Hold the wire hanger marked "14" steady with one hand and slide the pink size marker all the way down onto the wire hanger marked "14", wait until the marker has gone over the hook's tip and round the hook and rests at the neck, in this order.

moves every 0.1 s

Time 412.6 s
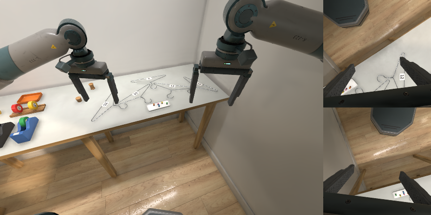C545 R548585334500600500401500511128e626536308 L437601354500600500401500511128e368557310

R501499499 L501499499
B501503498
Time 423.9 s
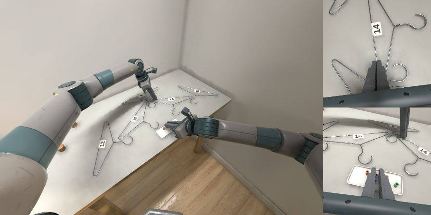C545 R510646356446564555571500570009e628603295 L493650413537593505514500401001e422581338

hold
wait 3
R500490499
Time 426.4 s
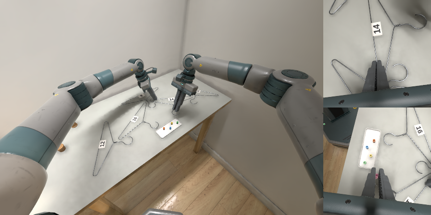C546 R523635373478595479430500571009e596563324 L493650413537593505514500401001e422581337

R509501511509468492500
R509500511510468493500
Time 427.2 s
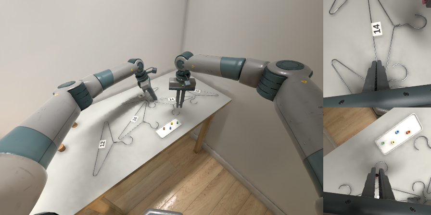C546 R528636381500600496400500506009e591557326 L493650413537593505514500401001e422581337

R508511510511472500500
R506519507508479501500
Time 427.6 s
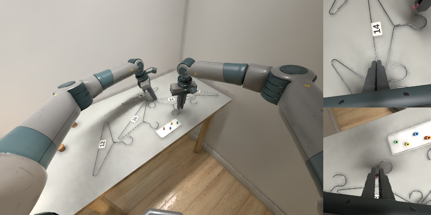C546 R530643384499600507402500478009e595559325 L493650413537593505514500401001e422581337

R501512499501499500500
R500503499
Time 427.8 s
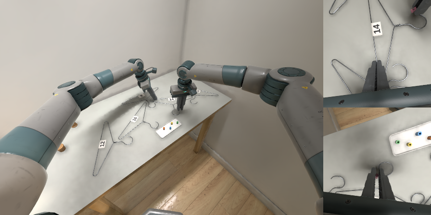C546 R530645384499600507403500478009e595561325 L493650413537593505514500401001e422581337

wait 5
R501499499
hold
hold
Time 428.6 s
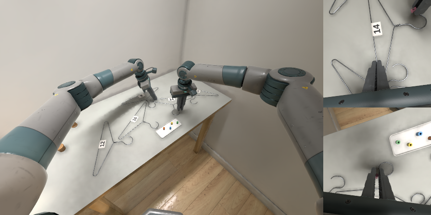C546 R531645384499600507403500478009e595561325 L493650413537593505514500401001e422581337

hold
R500502499
R499506499499500501500
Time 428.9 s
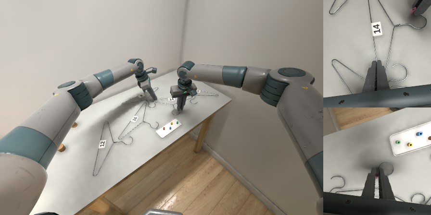C546 R531646384499600507403500478009e595561325 L493650413537593505514500401001e422581337

R498509499
R498509499
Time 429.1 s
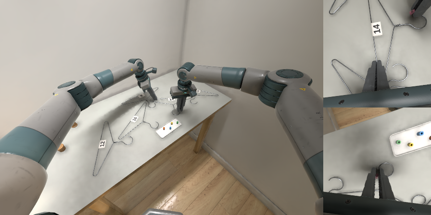C546 R530647385498600506403500478009e595563325 L493650413537593505514500401001e422581337

R498508499
R499506499
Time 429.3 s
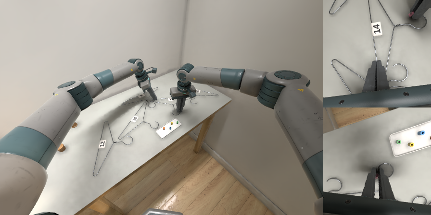C546 R530649385498600506403499478009e594564325 L493650413537593505514500401001e422581337

hold
hold
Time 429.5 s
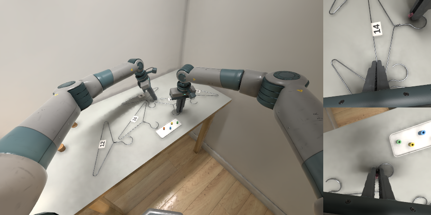C546 R530650385498600506403499478009e594564325 L493650413537593505514500401001e422581337

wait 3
R500501498
hold
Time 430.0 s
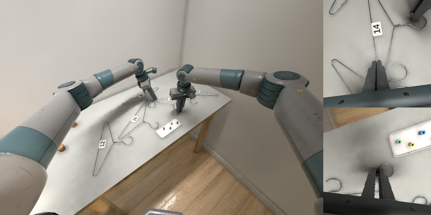C546 R530650385498600506402499478009e594564325 L493650413537593505514500401001e422581337

hold
R500501499500500500504
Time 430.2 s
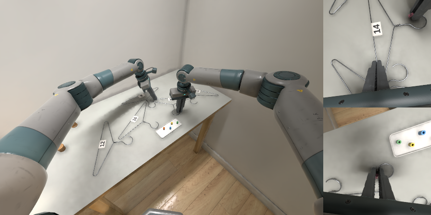C546 R530650385498600507402499478009e594564325 L493650413537593505514500401001e422581337

hold
R500500499
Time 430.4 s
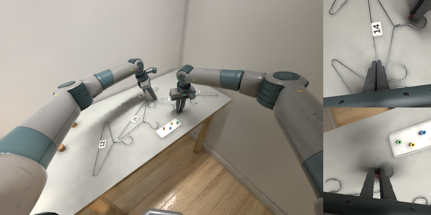C546 R530650385498600506402499478013e594564325 L493650413537593505514500401001e422581337

hold
hold
hold
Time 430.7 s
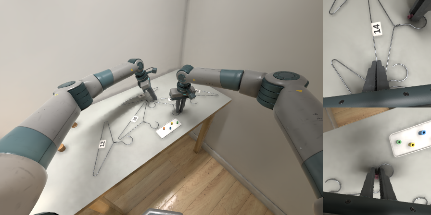C546 R530650384498600506402499478013e594564325 L493650413537593505514500401001e422581337

R500499500
R499499502498500499500
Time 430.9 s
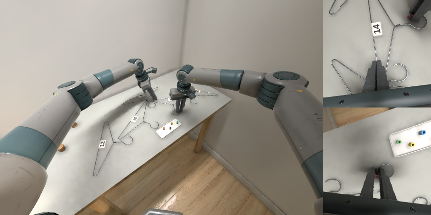C546 R530650385498600506402499478013e594564325 L493650413537593505514500401001e422581337

R499500504497500498500
R498500506496500498500
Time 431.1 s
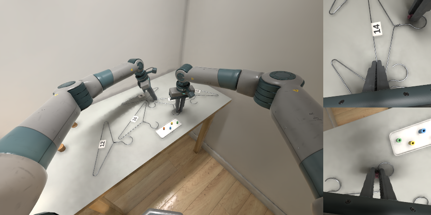C546 R529650386499600504403500478013e592565326 L493650413537593505514500401001e422581337

R499500507497500499500
R498500506497500499500
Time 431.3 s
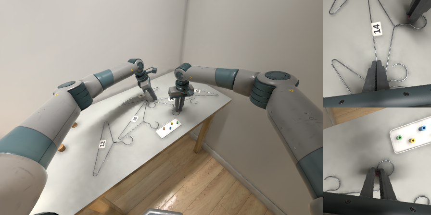C546 R529650387500600502403500478013e589565326 L493650413537593505514500401001e422581337

R499499504
hold
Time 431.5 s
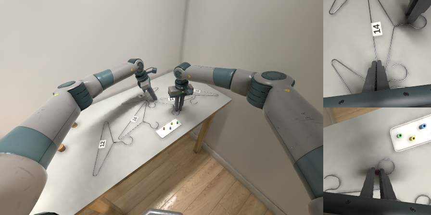C546 R529651388500600500403501478013e587565327 L493650413537593505514500401001e422581337

R500499500
R501499499500500500500
hold
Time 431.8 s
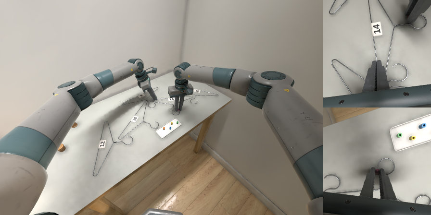C546 R529651388501600500403501478013e586565327 L493650413537593505514500401001e422581337

hold
R500499499500500500487
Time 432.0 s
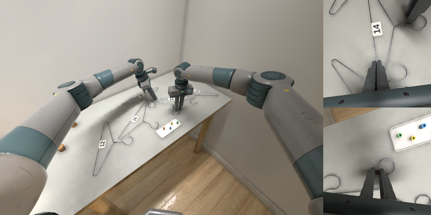C546 R529651388501600500403501478013e586565327 L493650413537593505514500401001e422581337

hold
hold
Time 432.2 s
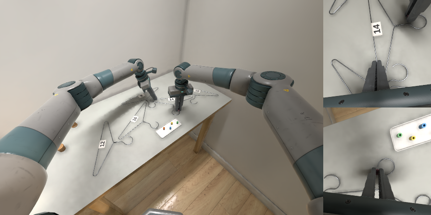C546 R529651388501600500403501478009e586565327 L493650413537593505514500401001e422581337

hold
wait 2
R501499498500499501500
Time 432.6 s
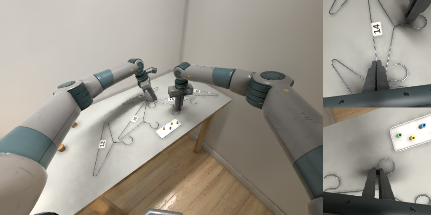C546 R529651388501600500403501478009e586565327 L493650413537593505514500401001e422581337

R501499498500496501500
R501500497500493501500
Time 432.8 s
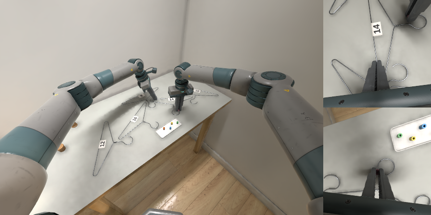C546 R529651388500600500403500477009e587566327 L493650413537593505514500401001e422581337

R501500496500491500500
R501500494500491500500
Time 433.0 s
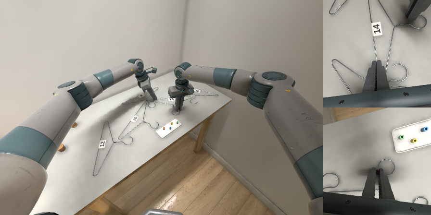C546 R529651388500600500404500473009e587566327 L493650413537593505514500401001e422581337

R501501494
R502501494499497500500
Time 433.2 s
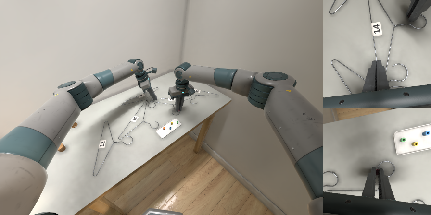C546 R529651387500600500406500467009e588565327 L493650413537593505514500401001e422581337

R502501494
R502501493499501500500
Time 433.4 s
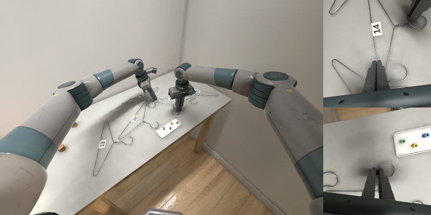C546 R529651386500600499406500466009e588566327 L493650413537593505514500401001e422581337

R502501493500504500500
R502501493500508500500
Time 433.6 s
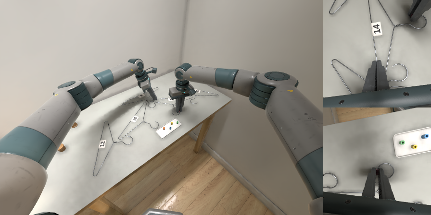C546 R529651385500600500405500468009e589565326 L493650413537593505514500401001e422581337

R502501494500511500500
R502501494500512500500
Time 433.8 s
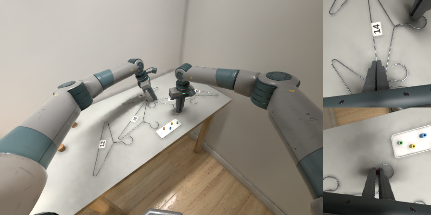C546 R530651385500600500404500473009e590565326 L493650413537593505514500401001e422581337

R501501495500512500500
R501501496500509500500
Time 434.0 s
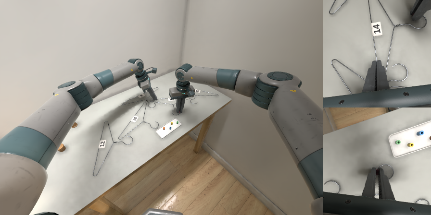C546 R530651384500600500402500479009e591565326 L493650413537593505514500401001e422581337

hold
hold
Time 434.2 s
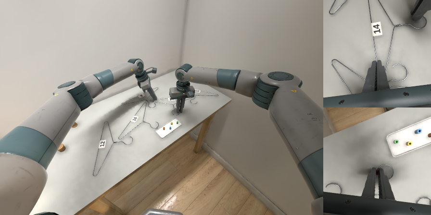C546 R530651384500600500401500484009e591565326 L493650413537593505514500401001e422581337

hold
R500499499
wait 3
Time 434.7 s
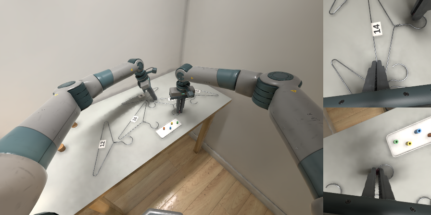C546 R530651384500600500401500485009e591565326 L493650413537593505514500401001e422581337

R500499499501500500514
R500499499501500500505
